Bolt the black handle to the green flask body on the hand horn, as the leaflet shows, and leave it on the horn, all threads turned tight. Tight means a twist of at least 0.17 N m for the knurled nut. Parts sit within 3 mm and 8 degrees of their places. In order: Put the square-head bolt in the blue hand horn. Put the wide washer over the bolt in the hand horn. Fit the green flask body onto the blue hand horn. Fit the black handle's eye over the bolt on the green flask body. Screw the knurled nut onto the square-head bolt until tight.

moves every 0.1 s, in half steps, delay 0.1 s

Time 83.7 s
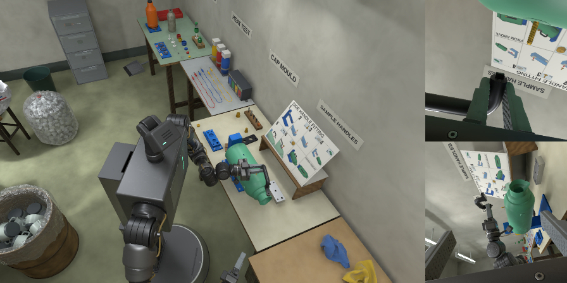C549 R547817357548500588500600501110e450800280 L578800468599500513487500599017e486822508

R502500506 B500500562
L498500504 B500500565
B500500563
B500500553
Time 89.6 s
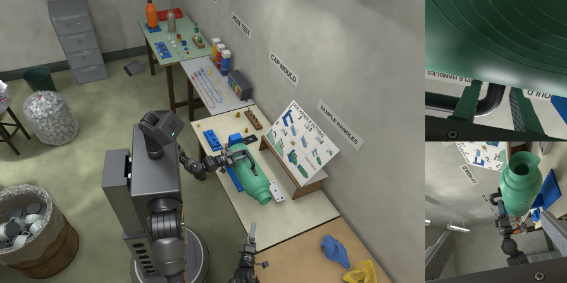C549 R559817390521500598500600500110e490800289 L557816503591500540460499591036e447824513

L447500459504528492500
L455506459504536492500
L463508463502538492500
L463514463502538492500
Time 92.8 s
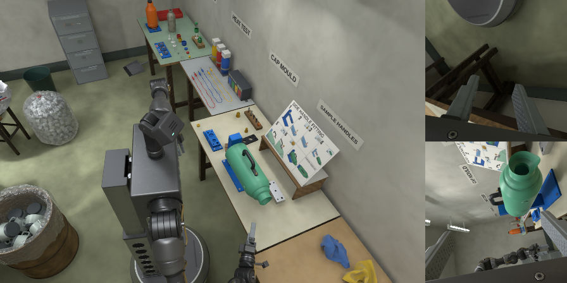C549 R559817390521500598500600500110e490800289 L460876547531579447530544584044e432755573

L509488610521480527500
L517482608521480523500
L523478605523478523500
L531474601523476523500
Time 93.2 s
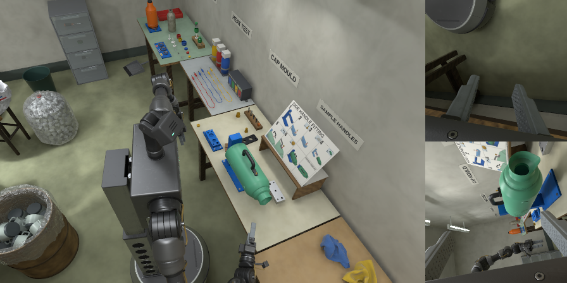C549 R559817390521500598500600500110e490800289 L462873573520591465507534594044e436747576

L536470595521474521500
L544464593520474519500
L552462589520472517500
L560460585520472517500
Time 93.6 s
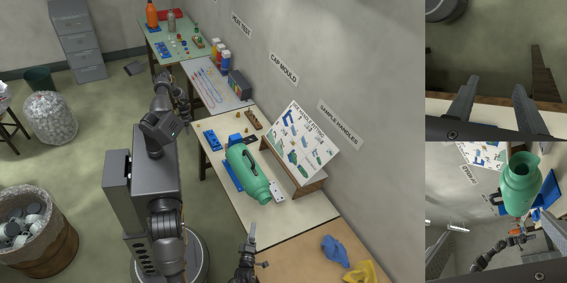C549 R559817390521500598500600500110e490800289 L470866593511598482485519597044e439746576

L562464578520472515500
L556478569518474514500e546540497
L545496555514478512500
L531516535510486508500
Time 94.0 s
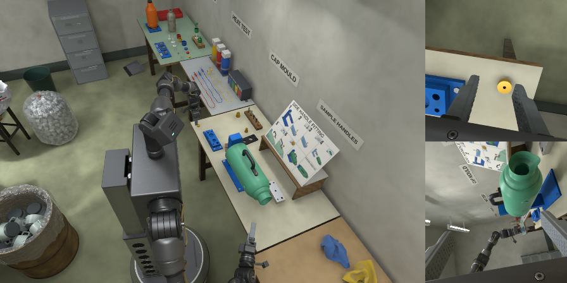C549 R559817390521500598500600500110e490800289 L481860607504600496466505594044e444752576

L514528516
L504522506502498502500
hold
hold
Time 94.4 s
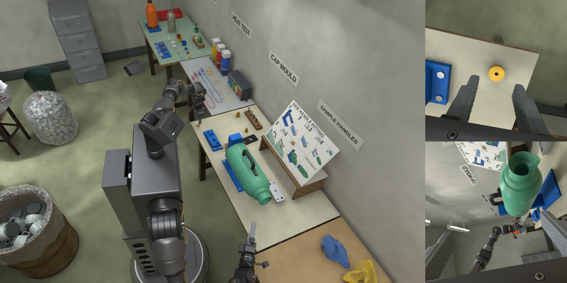C549 R559817390521500598500600500110e490800289 L485864612500600500460500592044e452759574

hold
L498514500
L498530500
L498540498
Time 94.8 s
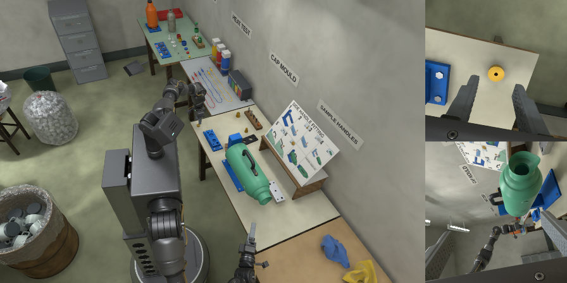C549 R559817390521500598500600500110e490800289 L485865612500600500460500592044e452760574

L498540498
L498534500
L500526500
L500518500
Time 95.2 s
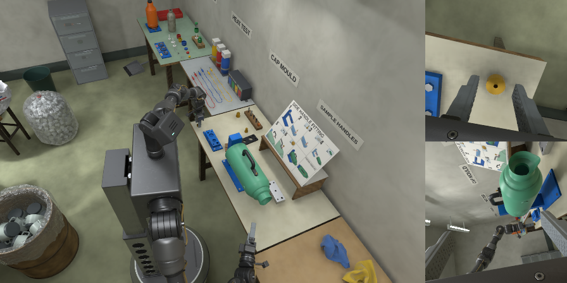C549 R559817390521500598500600500110e490800289 L484873612500600500460500592044e457768571

L500510500
L500504500
hold
hold
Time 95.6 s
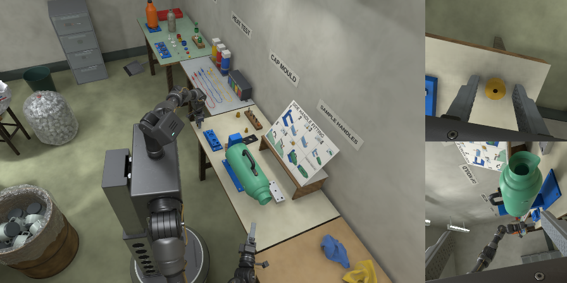C549 R559817390521500598500600500110e490800289 L484875612500600500460500592044e457769570

L500500500500500498468
hold
L498500500500500500500
hold
hold
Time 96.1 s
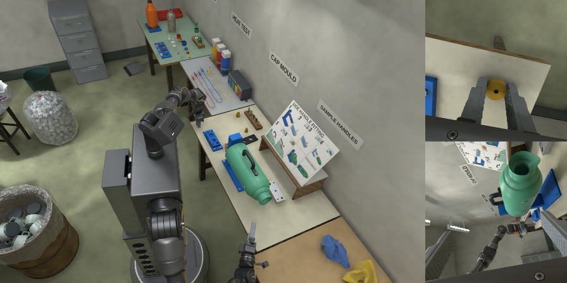C549 R559817390521500598500600500110e490800289 L484875612500600500460500592024e457769570

hold
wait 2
L500472500
L504444498
L516422488498498498500
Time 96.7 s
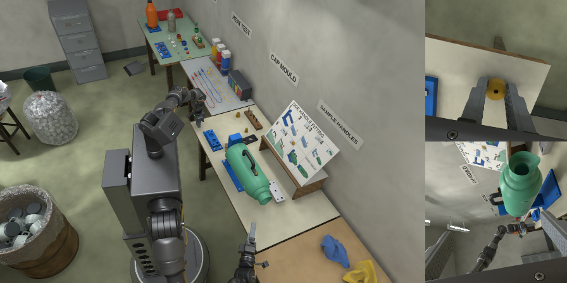C549 R559817390521500598500600500110e490800289 L485874612500600500460500592024e456768571

L535418471492496496500
L561430456488494494500
L583448444484494492500
L590462438484494492500
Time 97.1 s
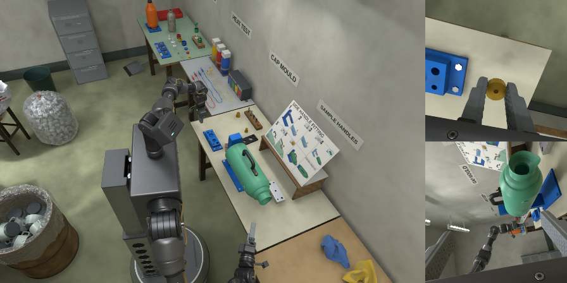C549 R559817390521500598500600500110e490800289 L491858607503600496458505591024e451757575

L590464436484496490500
L588464436484498490500
L588462436486502490500
L588462434488506490500
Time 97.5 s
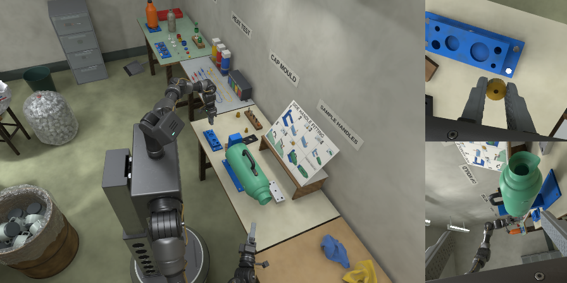C549 R559817390521500598500600500110e490800289 L512849592510598484456519588024e459758574

L588462434490510490500e540494495
L584464434490512490500e544484497
L584460432492514490500e544482495
L578458430492514490500e544486495
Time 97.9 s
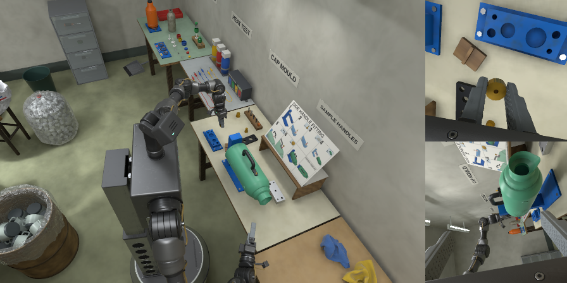C549 R559817390521500598500600500110e490800289 L528842580515596477463527589024e466757573

L576454430494516490500e544482493
L574454428494518490500e548476493
L572452426496520492500e550474489
L566452424496522492500e550480487
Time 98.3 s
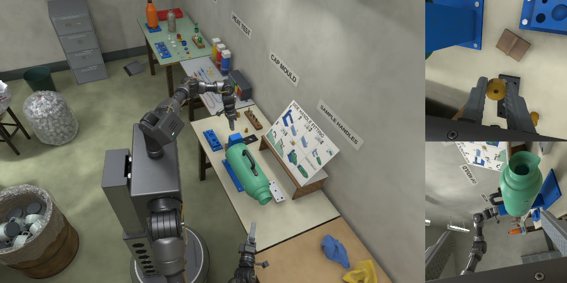C549 R559817390521500598500600500110e490800289 L545833566518594470475534591024e475753572

L564450420498522492500e554476487
L558450419498522492500e554472487
L556448417498524494500e556464481
L550448415500524494500e553470479
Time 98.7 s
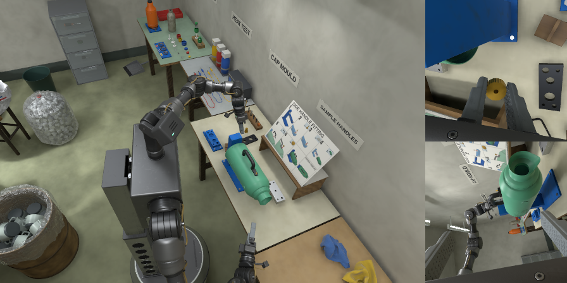C549 R559817390521500598500600500110e490800289 L560822547518592465494536593024e489746568

L548450413502526494500e555466475
L542452411502526496500e555460471
L538450407502526496500e557458469
L530452403504526496500e553462467
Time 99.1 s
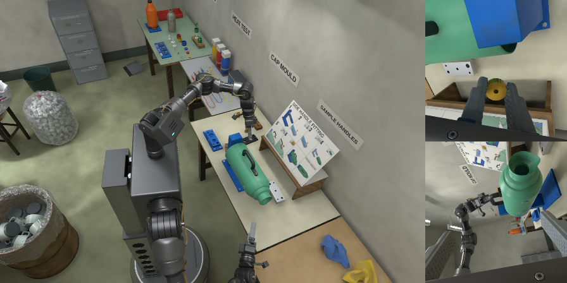C549 R559817390521500598500600500110e490800289 L569811529514592463513535593024e501738562

L526458403506526496500e553458463
L520462401508526498500e557456455
L515464400508526500500e559454448
L509466396512526500500e561454440
